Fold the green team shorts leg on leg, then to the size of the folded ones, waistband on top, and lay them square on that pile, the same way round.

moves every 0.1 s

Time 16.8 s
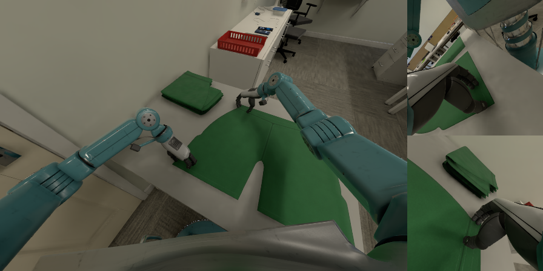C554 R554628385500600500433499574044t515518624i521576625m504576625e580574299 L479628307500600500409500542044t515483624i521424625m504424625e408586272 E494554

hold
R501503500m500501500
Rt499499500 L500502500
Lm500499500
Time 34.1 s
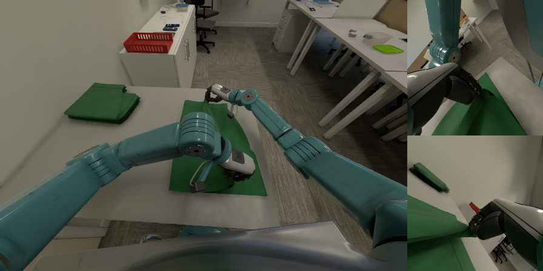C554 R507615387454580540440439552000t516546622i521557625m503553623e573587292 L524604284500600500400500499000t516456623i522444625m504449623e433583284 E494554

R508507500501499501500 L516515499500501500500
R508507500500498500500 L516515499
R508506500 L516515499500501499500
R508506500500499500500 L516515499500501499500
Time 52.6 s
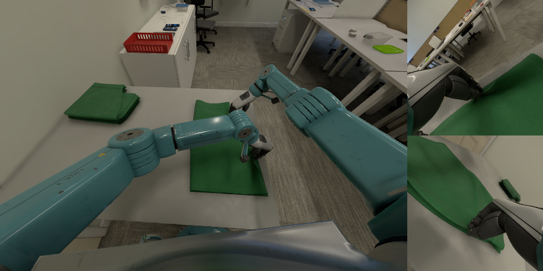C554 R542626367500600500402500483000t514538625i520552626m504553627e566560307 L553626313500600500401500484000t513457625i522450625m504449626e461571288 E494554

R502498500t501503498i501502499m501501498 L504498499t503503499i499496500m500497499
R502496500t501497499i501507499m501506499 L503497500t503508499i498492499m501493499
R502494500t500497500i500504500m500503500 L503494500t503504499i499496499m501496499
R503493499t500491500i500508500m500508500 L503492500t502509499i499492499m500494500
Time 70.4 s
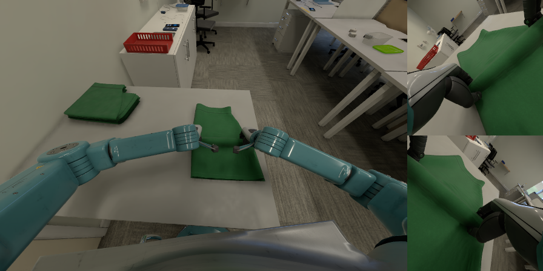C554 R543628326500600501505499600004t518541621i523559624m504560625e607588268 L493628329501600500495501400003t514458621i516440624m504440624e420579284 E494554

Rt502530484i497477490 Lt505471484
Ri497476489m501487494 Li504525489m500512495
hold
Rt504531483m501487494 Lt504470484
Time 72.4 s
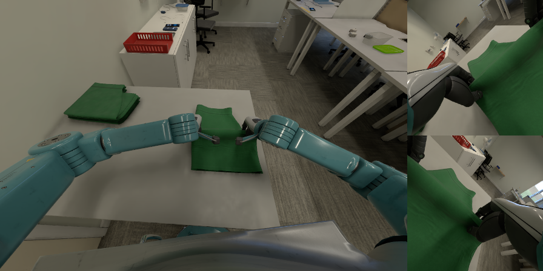C554 R543613329501600508505492600002t519541622i523559625m503558624e608585272 L493614331500600508495508400002t518458622i521440625m503443624e420574286 E494554

R500481506504500500500m502487494 L500481506504500500500
R500482506504500500500 L500482506505500500500m501512494
R500482507505500500500 L500482507505500500500
R500482507505500500500t501533482 L500482507504500499500
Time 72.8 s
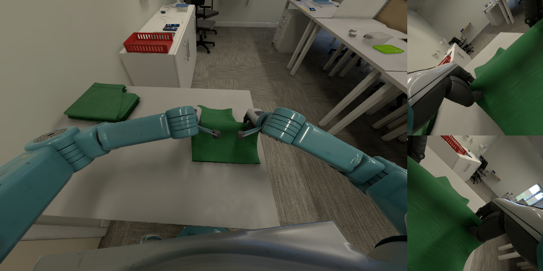C554 R543606332501599514505486599002t520541622i523560625m504557625e607583274 L493606335501599514495514401001t518458622i521440625m503443624e420571288 E494554

R501482508505500500500i496474488 L501482507504500499500e499490505
R500482508504500500500e500493508 L500482508505500500500
R500482508504500499500 L500482508505500500500
R500482508505500499500t502533481i497473487m500487494 L500482508505500500500
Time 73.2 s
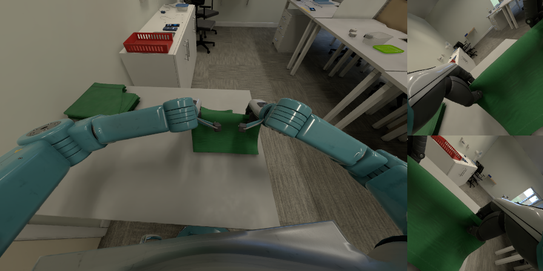C554 R543598336501598521505479598002t519542623i522560626m504557625e607580277 L493598338501598521495521402001t518458622i521440625m503443624e419567290 E494554

R500482508505500500500 L500483508504500500500
R501483509505500500500 L500483509504500500500
R500483509504500500500t502534481 L500482509505500500500
R500483509504500500500 L500482509505500500500
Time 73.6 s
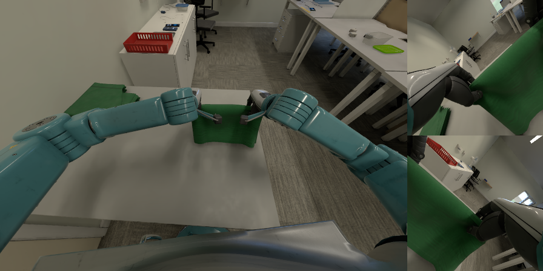C554 R543590340501596527505473596002t519542623i522560626m503557625e606579280 L493590342501596527495527404001t518458622i521440625m503443624e420564291 E494554

R500483508505500500500 L500483509505500499500i498528487
R500482508505500500500m502486493 L500483509505500499500
R499483508505500500500i497472486 L499483508505500500500
R499483509505500500500 L499483508505500500500t503468482e500489503
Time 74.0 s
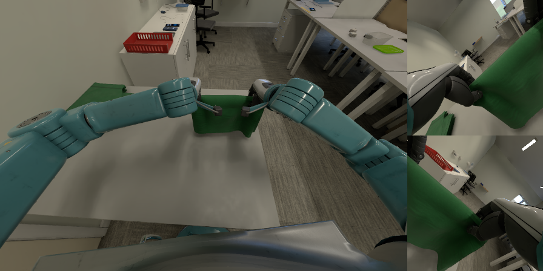C554 R543583344501594534505466594002t519542623i522560626m503556625e605577282 L493583346502594534495534406001t518458622i521440626m503443624e420561292 E494554

R500483509505500499500 L499483509505499500500
R500483509505499499500 L499483510505499500500
R500484510505499500500 L500484510505499500500
R500484510506500500500 L499484510505500500500
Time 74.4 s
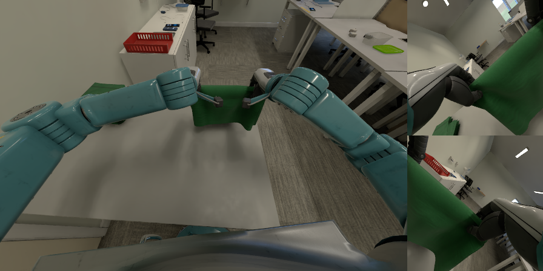C554 R543576348501591540503460591002t519542623i521560626m503556625e604575284 L493576351501591541497541409001t518458622i521440626m503443624e420557293 E494554

R499483510506500500500 L499484509505500500500
R499483510505500500500e499492506 L499483510505499500500
R499484510505500500500 L499483510505499499500
R499484510505499500500 L499484510505500499500t503468482
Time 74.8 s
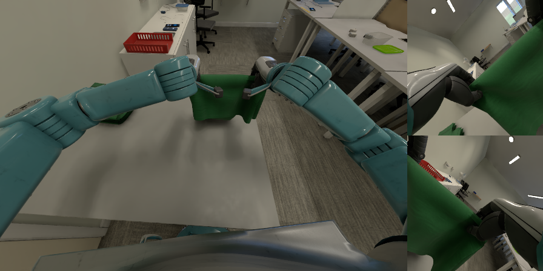C554 R543569353501588547503453588002t519542623i521560626m503556625e603572287 L492569355502588547497547412001t518458622i521440626m503443624e421555294 E494554

R499484510505499500500 L499485510505500500500
R499484511506500500500 L499484511505499500500i498529486
R499484511506500500500 L499483511506499500500
R499484511505499500500 L498484511506500500500e499491502
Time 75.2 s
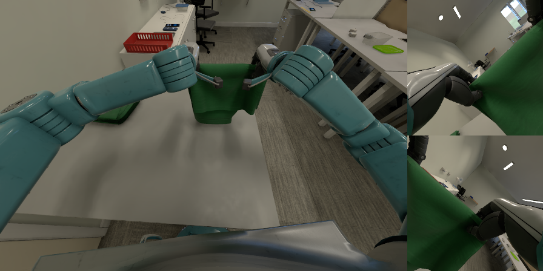C554 R542562358501584554502446584001t519542623i521560626m503556625e602571289 L492562360501584554498554416001t518458622i522440626m503443624e421552295 E494554

R499484511505499500500 L498485511505500500500
R498485511505500500500 L498485511505499500500
R498486510505500500500 L499486510505499499500
R499488509505500499500 L499487509504500499500
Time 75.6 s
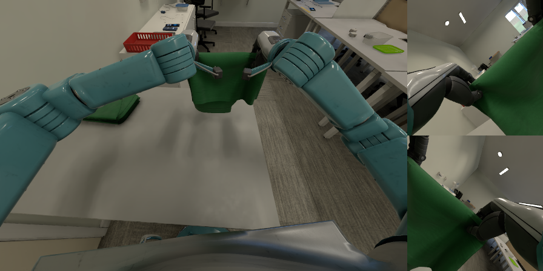C554 R542556362501581559502441581001t519542623i521560626m503556625e600569291 L491556365501580559499559420001t518458622i522440626m503443624e422549295 E494554

R500491507 L499490507503500500500
R499494505502500500500 L499494505
R500496502 L499497502501500500500
R500498500 L500499500501500500500
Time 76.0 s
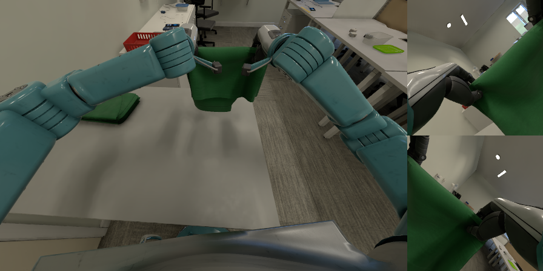C554 R541553364501579561501439579001t519542623i521560626m503557625e600568292 L491553367501579561499561421001t518458622i522440626m503443624e422548295 E494554

hold
hold
hold
hold
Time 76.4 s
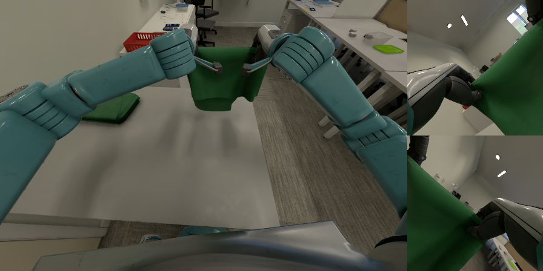C554 R541553364501579561501439579001t519542623i521560626m503556625e600568292 L491553367501579562499562421001t518458622i522440626m503443624e422548295 E494554

hold
hold
hold
hold
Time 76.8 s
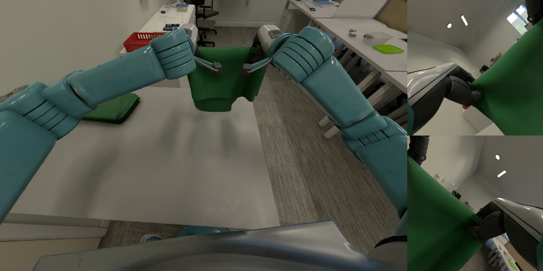C554 R541553364501579561501439579001t519542623i521560626m503557625e600568292 L491554367501579562499562421001t518458622i522440626m503443624e422548295 E494554

hold
hold
hold
hold
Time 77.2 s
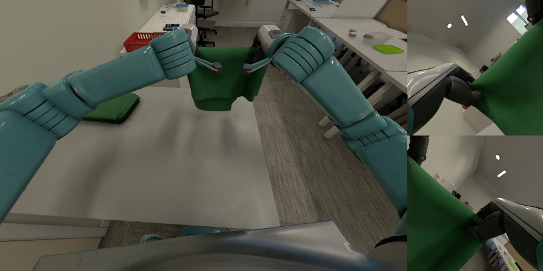C554 R541553364501579561501439579001t519542623i521560626m503556625e600568292 L491554367501579562499562421001t518458622i522440626m503443624e422548295 E494554

hold
hold
hold
hold
hold
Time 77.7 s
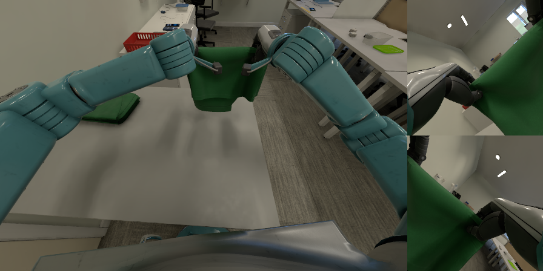C554 R541553364501579561501439579001t519542623i521560626m503557625e600568292 L491554367501579562499562421001t518458622i522440626m503443624e422548295 E494554

hold
R498499502 L497499502
R495499503501499500500 L495499504
R491499506 L491499506
